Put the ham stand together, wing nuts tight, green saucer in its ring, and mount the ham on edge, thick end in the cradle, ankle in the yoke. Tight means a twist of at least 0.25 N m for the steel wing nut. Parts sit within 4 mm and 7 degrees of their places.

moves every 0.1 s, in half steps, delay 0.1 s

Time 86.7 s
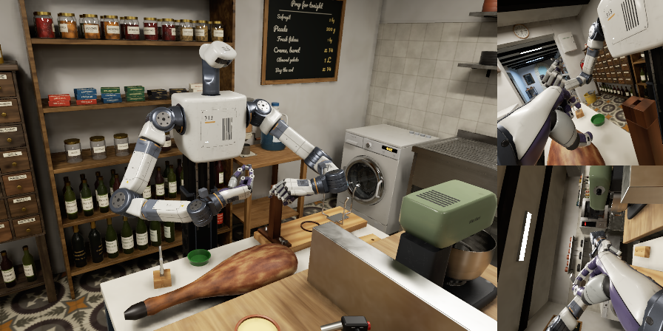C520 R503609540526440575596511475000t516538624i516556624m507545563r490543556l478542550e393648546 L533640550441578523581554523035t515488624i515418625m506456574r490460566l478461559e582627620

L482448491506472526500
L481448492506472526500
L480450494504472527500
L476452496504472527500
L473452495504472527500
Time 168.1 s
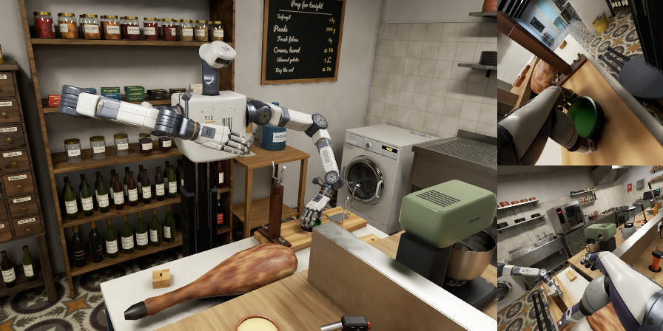C520 R490582530543556571589486457096t516488623i521606624m504606625r488607621l472604602e369553528 L579698606500599487584507553084t517503624i521403625m504405625r488409621l473408608e588603685

hold
Lt497490501i500504500m500501500
Lt497488501i500505500
hold
Lt497489501i500503501
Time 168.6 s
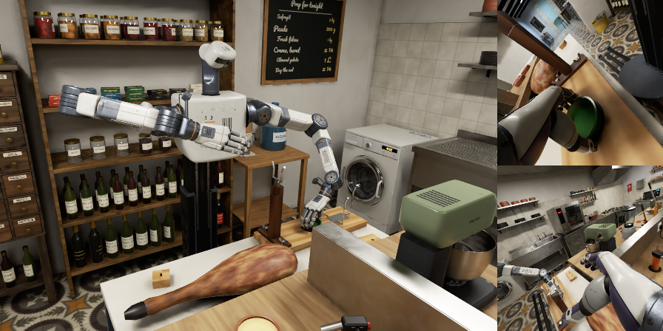C520 R490582530543556571589486457096t516488623i521606624m504606625r488607621l472604602e369553528 L578698606500599488584507553084t517503624i521404625m504405625r488409621l473408608e588603685

L500502496t497491501i500501501m500499500
L499498494t497493501
Lt497494501i500502500
L499498494t497492501
L498502496t497488501i500503500m500501500
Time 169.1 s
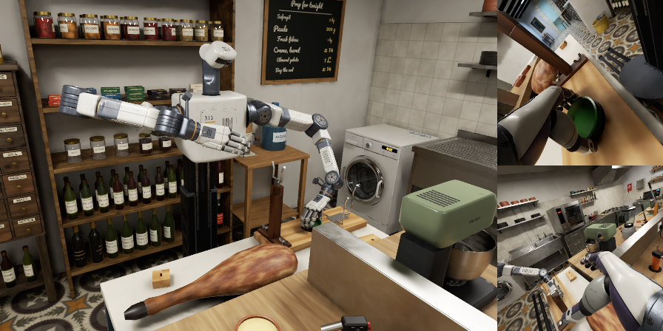C520 R490582530543556571589486457096t516488623i521606624m504606625r488607621l472604602e369553528 L579698606499599487584507553085t516504624i521403625m504405625r488409621l473408608e588603685

L498508496t498489501
Lt500490501
Lt500491501i500501501m500499500
Lt501493501
Lt501494501i500501500
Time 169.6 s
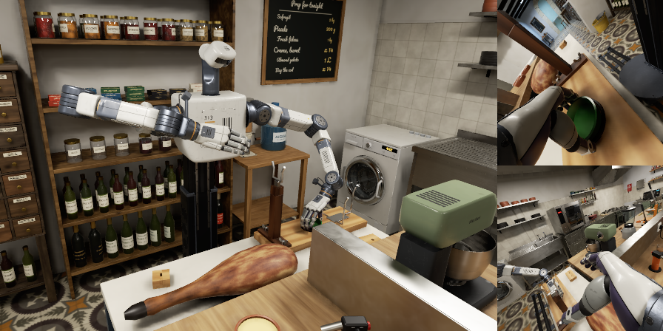C520 R490582530543556571589486457096t516488623i521606624m504606625r488607621l472604602e369553528 L579698606500599487585507553085t514504624i521403626m504405625r488409621l473408608e587604685

Lt501492501i500503500
Lt501489501i499504500m500501500
Li499503501
Lt501491501i499502500
Lt501493501i500501500m500499500
hold
Lt501495501
L499504498t500498500i500501500m500501500l500499500
